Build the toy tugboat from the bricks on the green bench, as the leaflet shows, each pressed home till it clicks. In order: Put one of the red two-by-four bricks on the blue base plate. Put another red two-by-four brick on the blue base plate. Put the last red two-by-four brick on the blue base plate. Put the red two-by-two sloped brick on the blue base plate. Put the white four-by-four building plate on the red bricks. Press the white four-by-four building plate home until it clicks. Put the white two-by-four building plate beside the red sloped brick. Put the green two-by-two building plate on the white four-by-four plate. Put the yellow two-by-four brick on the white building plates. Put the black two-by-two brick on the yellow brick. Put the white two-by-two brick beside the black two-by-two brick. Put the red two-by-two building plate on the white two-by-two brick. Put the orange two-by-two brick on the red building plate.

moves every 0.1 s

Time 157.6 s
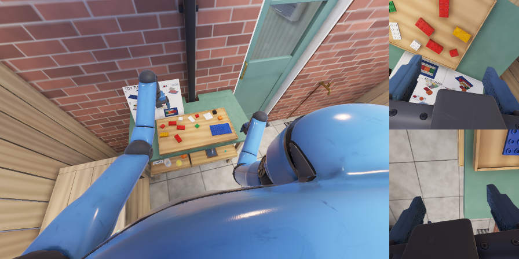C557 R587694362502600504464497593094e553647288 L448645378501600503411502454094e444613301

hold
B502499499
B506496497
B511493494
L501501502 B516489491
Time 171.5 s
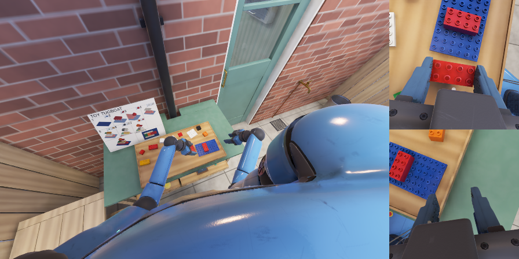C557 R554693360455582536563500578050e543651268 L498703346552583520536500407062e448646255

L540505517500508500500
L527509511500505500500
L514511506
L505508502
L501503501
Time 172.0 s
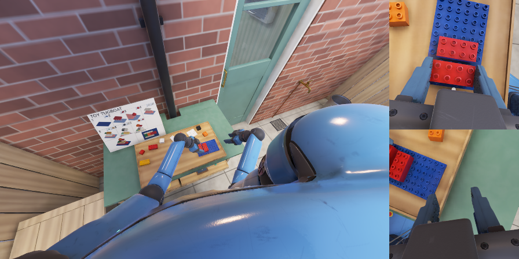C557 R554693360455582536563500577050e543651268 L509707350553583517531500405062e454641265

L500501500
L500500500500501500500
hold
hold
L500500500
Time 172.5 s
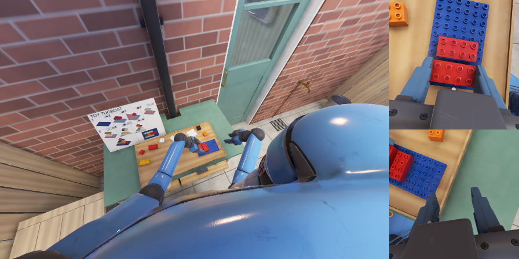C557 R554693360455582536563500577050e543651268 L509708350553583517530500405062e454641266

hold
hold
hold
L503500500500499500500
L506501500
L505502500
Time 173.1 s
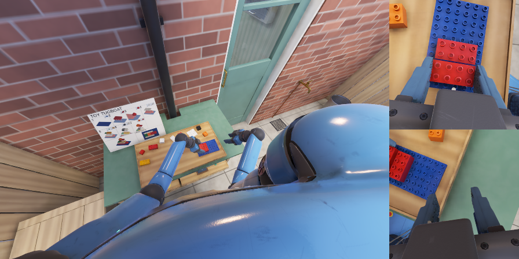C557 R554693360456582536563500577050e543651268 L510708350553583517531500405062e454641266

L502502500
L501502500
L500502500
L500504500
L499506499
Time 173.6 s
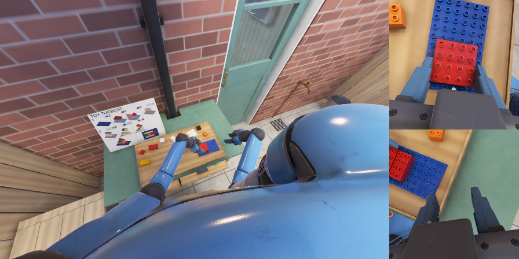C557 R554693360456582536563500577050e543651268 L511709351553583517530500405062e455640267

L499506499
hold
hold
L499509499
L499512499
L499515499
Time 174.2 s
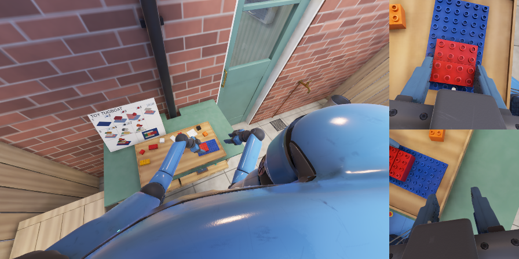C557 R554693360456582536563500577050e543651269 L511709351554582517530500405062e455640268

L499517499499499502500
L499515499
L499514498498500502500
L499509498
L499504498499500501500
